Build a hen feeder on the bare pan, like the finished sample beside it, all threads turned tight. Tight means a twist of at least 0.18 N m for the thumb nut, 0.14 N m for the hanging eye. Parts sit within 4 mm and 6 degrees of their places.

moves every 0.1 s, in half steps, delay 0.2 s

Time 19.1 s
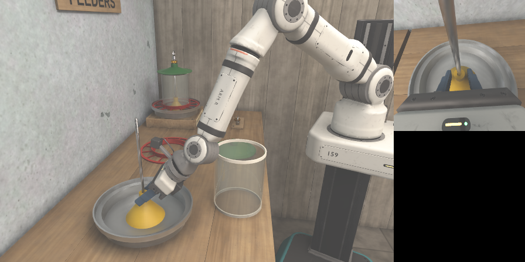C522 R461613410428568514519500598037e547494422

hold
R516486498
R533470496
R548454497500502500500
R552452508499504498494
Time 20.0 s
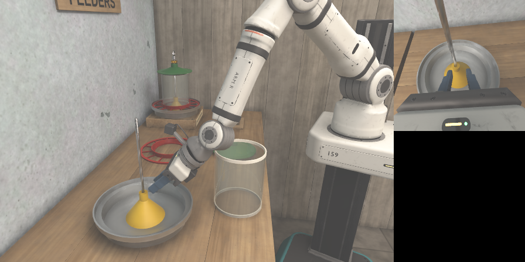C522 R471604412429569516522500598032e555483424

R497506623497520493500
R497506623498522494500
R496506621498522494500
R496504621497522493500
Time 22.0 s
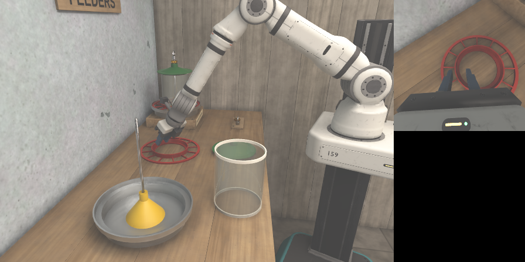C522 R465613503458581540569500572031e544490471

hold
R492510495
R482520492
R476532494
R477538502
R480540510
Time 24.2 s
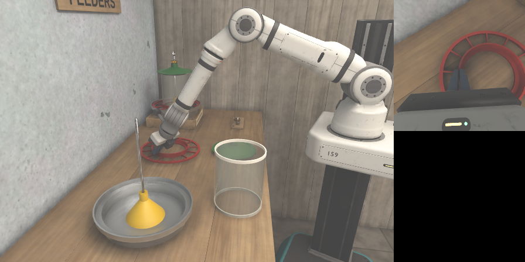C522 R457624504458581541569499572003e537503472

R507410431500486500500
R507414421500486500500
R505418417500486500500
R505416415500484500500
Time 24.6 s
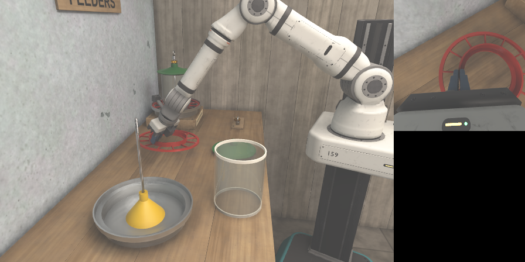C522 R458607494455581537564500577003e543490467

R504416418500484500500
R505414421500484500500
R503412422502484499500
R503410422502484499500
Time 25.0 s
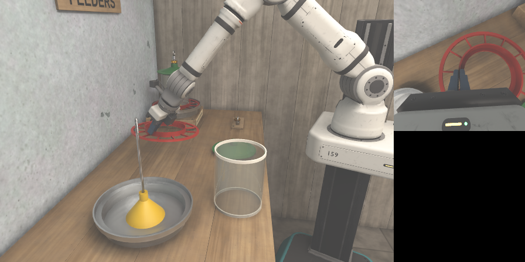C522 R460590477451581532555501583003e552478459

R502408425500486500500
R499408428500486500500
R498408430500484500500
R498410426500484500500
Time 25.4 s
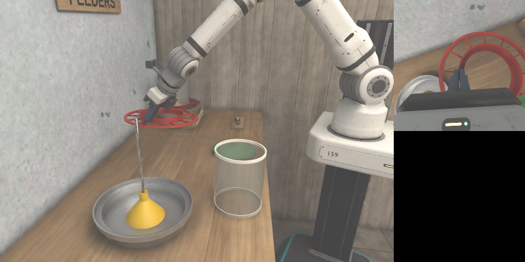C522 R460572461448581527546500589003e562468453

R497416418500484500500
R497426407500484500500
R498440398500482500500
R499448394501482502500
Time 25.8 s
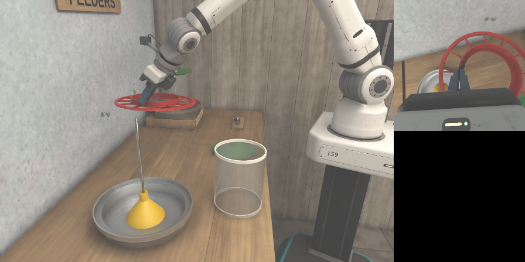C522 R460555445446581521536500593003e571462448

R497458390501484502500
R497468388500484500500
R498476386500484500500
R498486386500484500500
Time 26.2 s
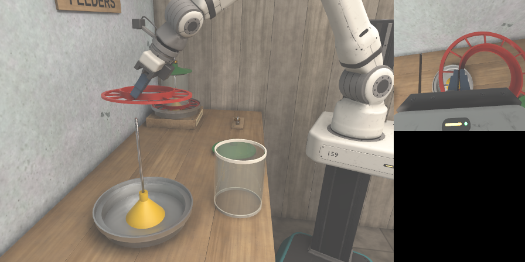C522 R460545423443581514525500597003e575460442

R499508387500484500500
R498538396500486500500
R499572422500490500500
R499596447500492500500
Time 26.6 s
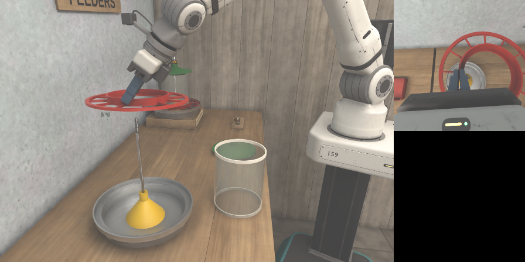C522 R460544400442581508514500599003e573463433

R500610472
R501614487
R500616496
R502616499
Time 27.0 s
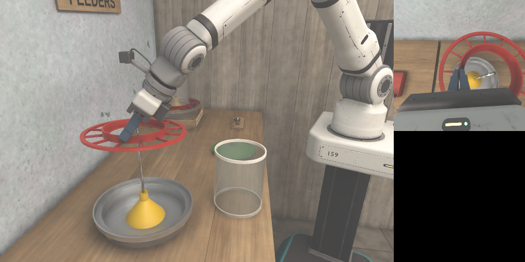C522 R460564391442581506509500600003e567470426

R501616502
R503614501499500498500
R502606499
R500594500
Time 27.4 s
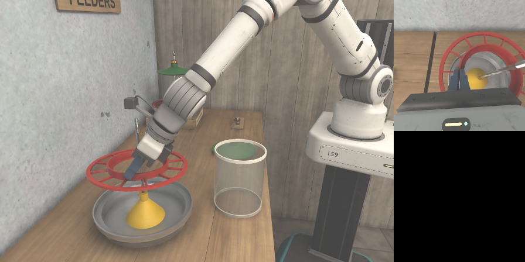C522 R460588391442581506510500600003e559480422

R502572499
R503548501
R503522501
R501506502
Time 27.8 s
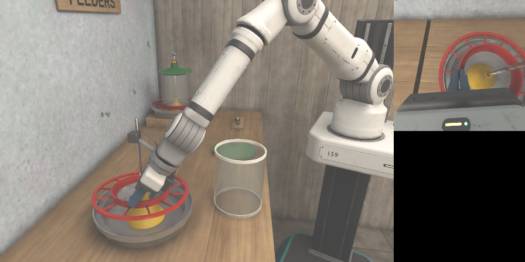C522 R460605390442581506510500600003e552490418

hold
hold
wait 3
R502514499506500500500
R504528500513500500500
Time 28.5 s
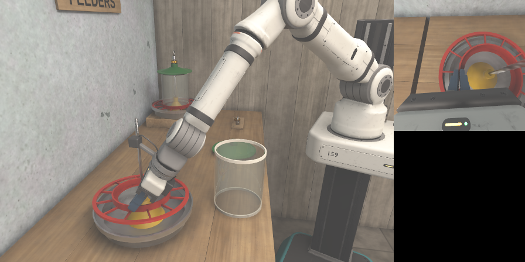C522 R460607391442581506510500600003e551492418

R506538500513500501500
R504536500511500500500
R504534500
R502530499
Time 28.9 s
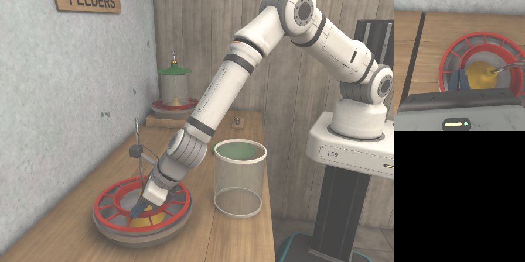C522 R461613391442580511510493599003e549496415

R502518499
R501506502
hold
hold
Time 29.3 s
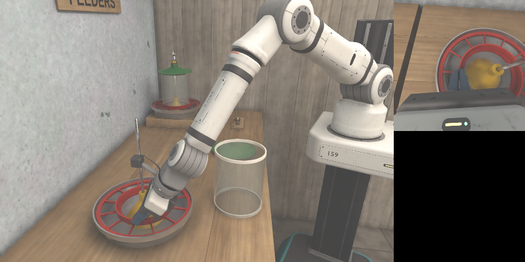C522 R461617391442580513510491599003e548500414

R501502502500500500517
hold
hold
hold
R500498500
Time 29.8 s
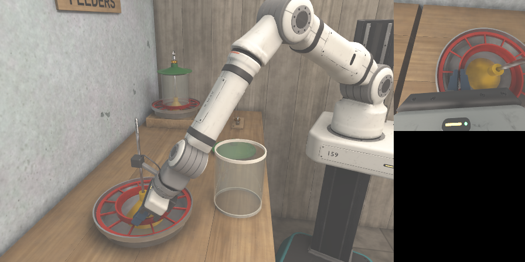C522 R461617391442580512509492599009e548500414

hold
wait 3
R504478500
R513456500
R532426499
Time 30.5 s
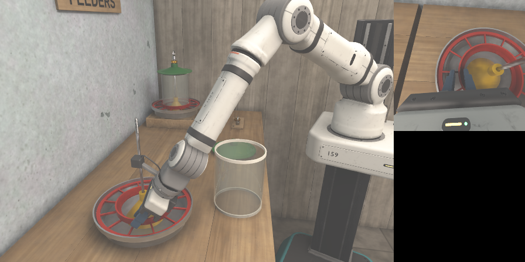C522 R461617391442580512509491599020e548500414

R551416500499500498512
R573418507497500499500
R590430513497500497500
R600438516497502497500
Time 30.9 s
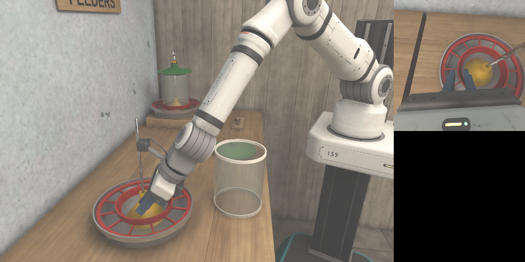C522 R467605391442581512509492599020e554488416

R600440516497502497500
R601440518494502496500
R598440521
R591442526497502497500
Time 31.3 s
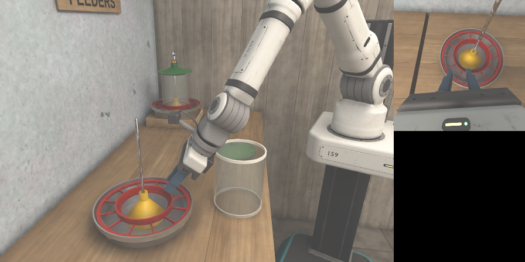C522 R485591394443581511510494599032e568472420

R587450527497500497500
R593458527496500495500
R602464528496502495500
R603468526497502497500
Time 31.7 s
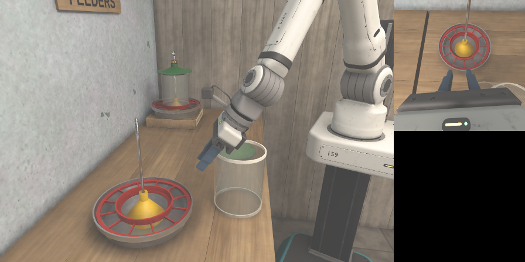C522 R504580399444583508510497599032e584458427

R596476522497502497500
R575488517
R549502512499500496500
R522520507
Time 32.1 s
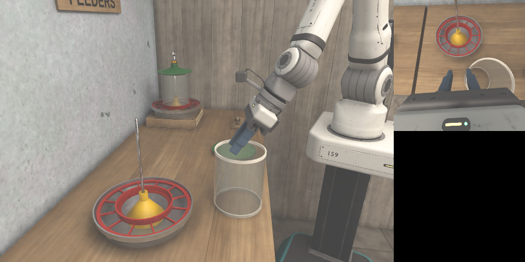C522 R524573404446584506511499599032e600450436

R503530503
R498526501
hold
hold
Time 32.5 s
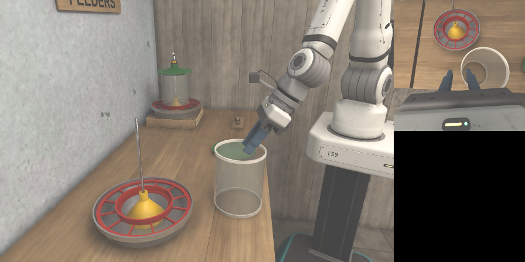C522 R530576406447585506511500599032e602449436

hold
hold
R497514503
R493530509
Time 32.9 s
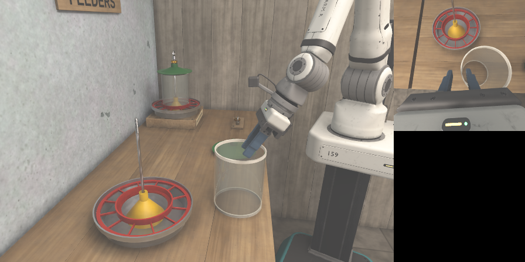C522 R530577406447585506511500599032e601450435

R489544511
R488546507
R491540503
R493530503500500500468
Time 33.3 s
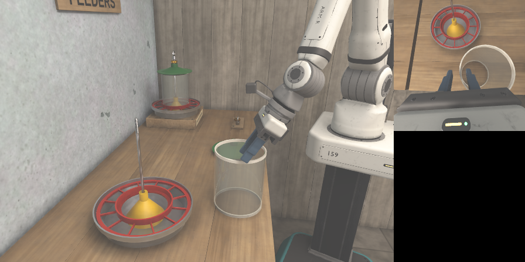C522 R529582407447585506511500599032e596452433

R494518502
hold
hold
R500500500
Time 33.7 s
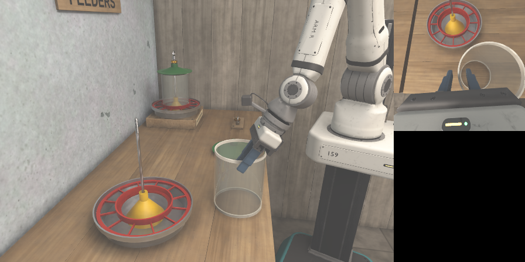C522 R527589408447585506511500599032e590455429

hold
hold
hold
hold
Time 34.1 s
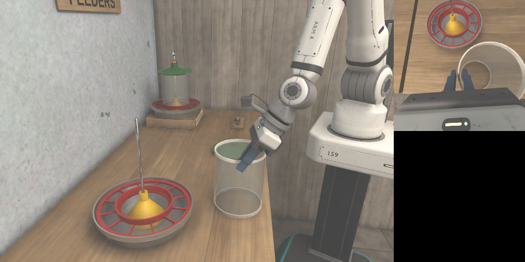C522 R527589408447585506511500599011e590455429

hold
R500476500
R496452500
R480422497
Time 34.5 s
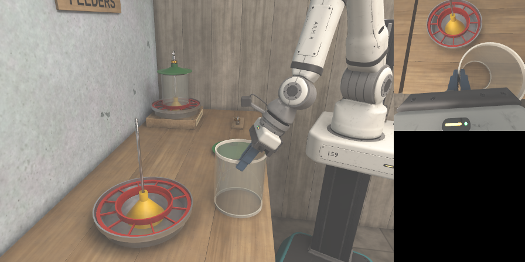C522 R527589408447585506511500599004e591455430

R463404492
R445394489501500502500
R438394489
R439394491
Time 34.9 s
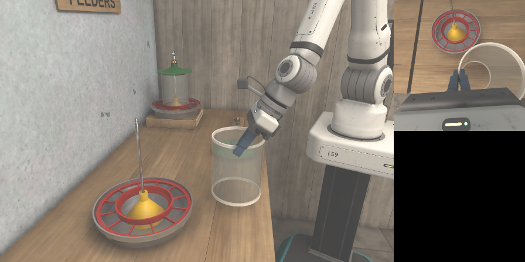C522 R522573407448585506511500599004e600449438

R442392492
R444390493
R447390494501500504500
R449390495
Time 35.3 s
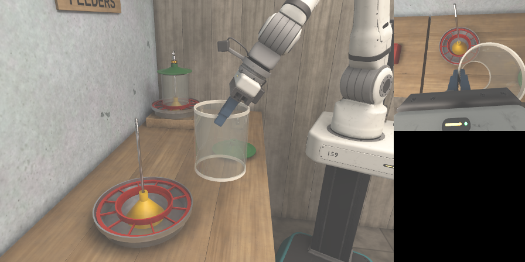C522 R511555405448585506511500599004e604448441

R454388496
R452388497
R445394495
R430406490
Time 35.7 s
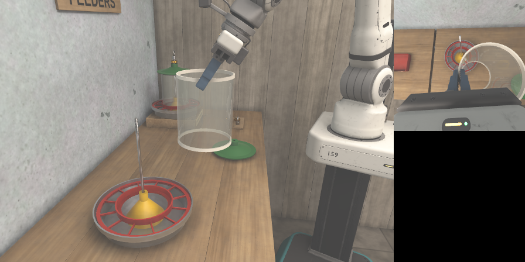C522 R501533403448585505511500599004e606447444

R416418482
R402438477
R396456473
R396482473
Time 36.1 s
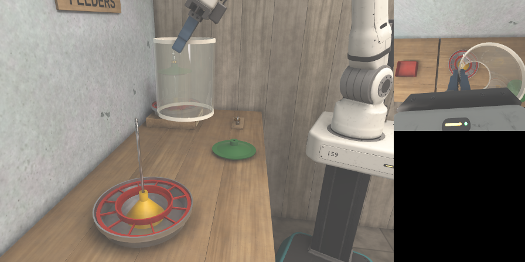C522 R488513401448585505511501599004e599449441

R403508474
R426550478
R449586483
R473608491503498501500
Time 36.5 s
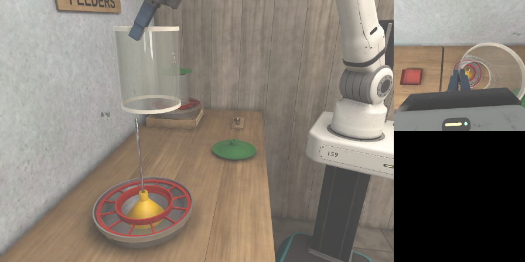C522 R465510394448585505511501599004e578460432

R488616496
R500618500
R502618499
R504618499
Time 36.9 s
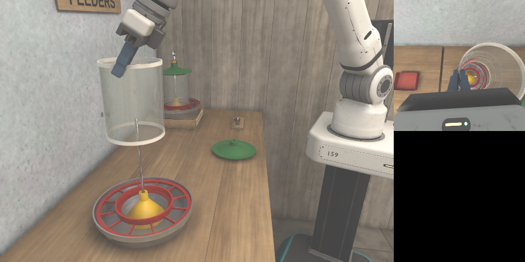C522 R459529392447585505510500600004e573464430

R502618499
R502610499
R503598501
R503574501
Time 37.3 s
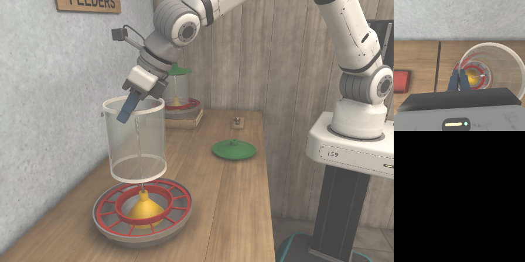C522 R460554392447585505510500599004e568468428

R503550501500500500500
R502524499
hold
hold
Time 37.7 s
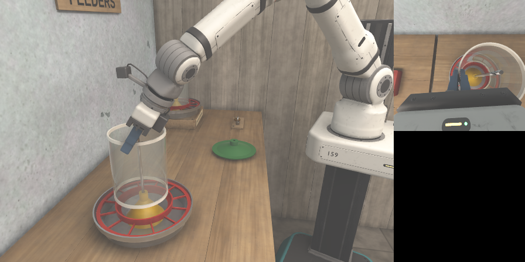C522 R460570392447585505510500599004e563474426

R501496502502500499500
hold
hold
hold
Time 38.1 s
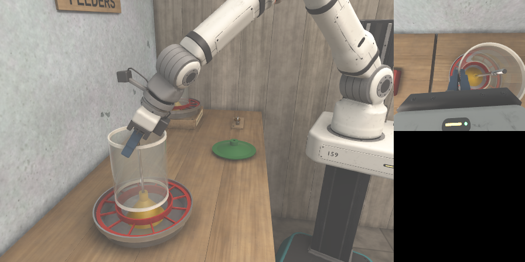C522 R460571392447585505510500599004e562474425

R504512500502500499500
R509524501504500499500
R508532499
R504528500
R503526501
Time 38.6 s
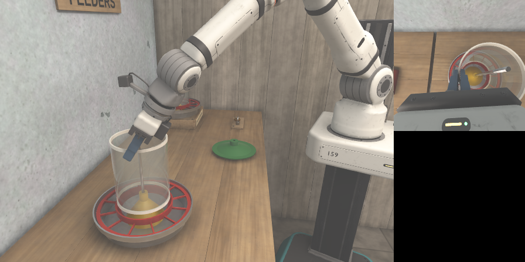C522 R461574392448585506510499599004e562475425

R503520501
R502512499
hold
hold
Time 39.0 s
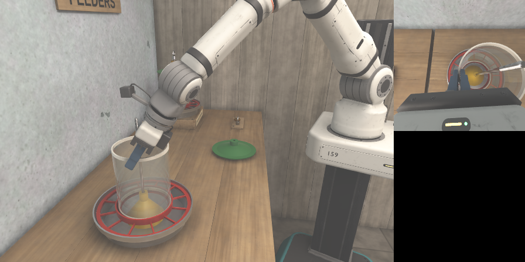C522 R461579392448585506510499599004e560477424

R501500502500500500515
hold
hold
hold
hold
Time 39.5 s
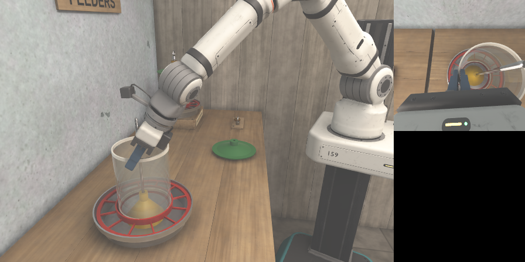C522 R461580392448585506510499599007e560477424

hold
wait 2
R504478499
R509454501
R521426505501502502500
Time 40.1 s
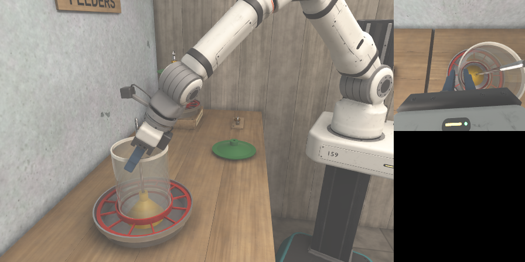C522 R461580392448585506510499599019e560477424

R533418515500506500540
R552436536500514500540
R566468563500522500540
R577498580500528500538
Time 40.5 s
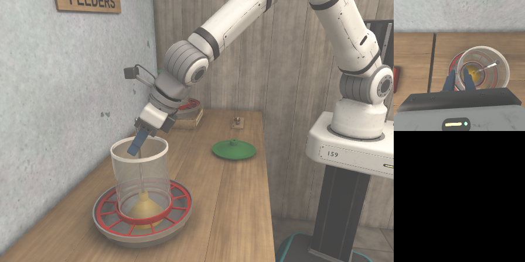C522 R465567393447585507512499599019e567470426

R579514586499530498500
R580524588499532498500
R578528590499532498500
R577528591500532500500
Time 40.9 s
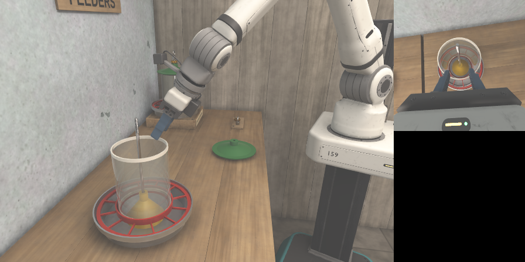C522 R479564408449585516529499596051e577461432

R575528592500532500500
R573532592499534498500
R570534596499534498500
R566538597499532498500
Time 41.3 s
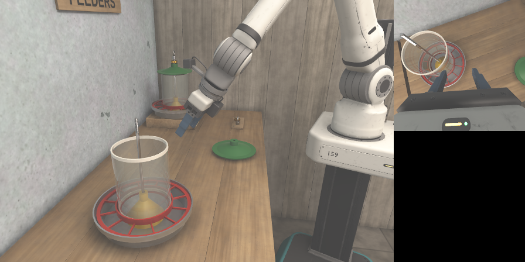C522 R495570426454584527549500587062e583456438

R562540597500532500500
R556546599500532500500
R550550599502532499500
R546552600501532497500
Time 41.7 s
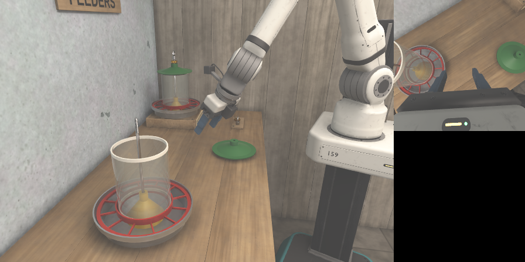C522 R508577446461585536568500573062e585454443

R546550600499532498500
R548548601500532500500
R552546600500532500500
R554544599500532500500
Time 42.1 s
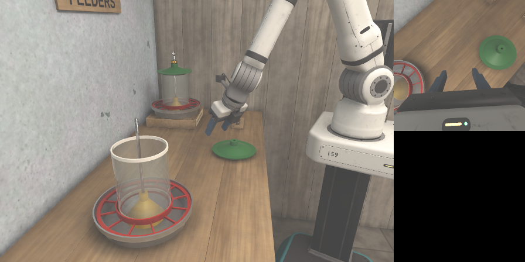C522 R517587466470585544583500556062e580456449

R556542599500532500500
R557540601502532499500
R558540598502532499500
R555538591500530500500
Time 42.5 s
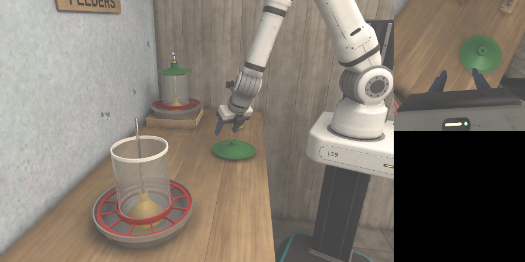C522 R528596487480585549593500537062e573460458

R548534578500526500500
R532530557500516500500
R514530533
R501520515502502499500
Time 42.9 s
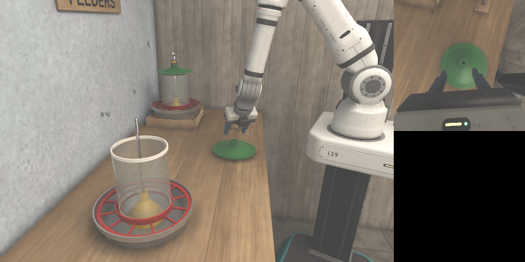C522 R539604505491585552599500517062e568464470

R500508504
hold
hold
hold
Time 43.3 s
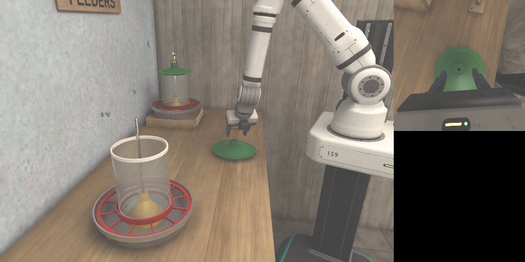C522 R540608510493585553599500514062e565468474

R498512505
R495526510
R496538517
R496540518
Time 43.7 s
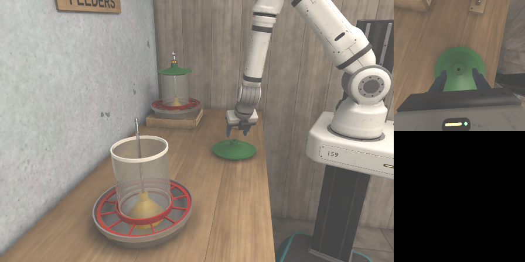C522 R540608510493585553599500514062e564468474

R497536516
R498528511500500500463
R498516507
hold
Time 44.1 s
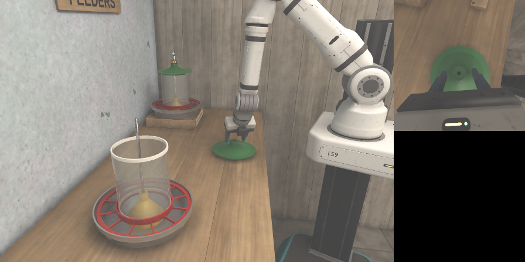C522 R539616513493585553599500514062e558475479

R501500502
hold
hold
hold
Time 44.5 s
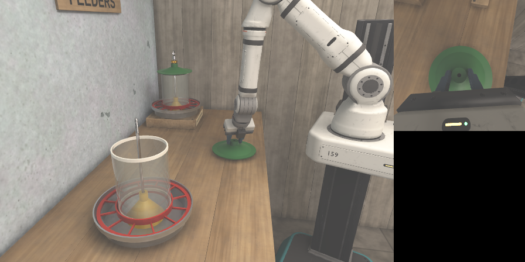C522 R539618514493585553599500514036e557477480

hold
hold
R500478500
R497454497500498500500
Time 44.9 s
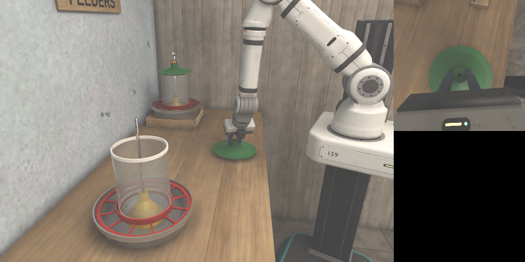C522 R539618514493585553599500514033e557477480

R487428481500492500500
R475414460500484500500
R457416437500474500500
R448426423500468500500
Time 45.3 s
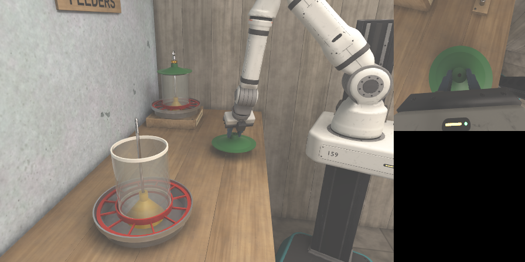C522 R538608512491585552599500517033e563470477

R443434417500464500500
R441434415501462502500
R441434417501462502500
R441432417500464500500
